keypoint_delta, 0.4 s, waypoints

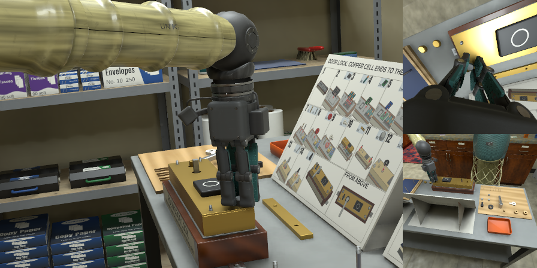R 36 278 841, 0 100 -1, 40 1 92, 13. Camera 381, -2 21 98, 100 8 0

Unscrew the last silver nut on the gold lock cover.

R499501500522499513480499489
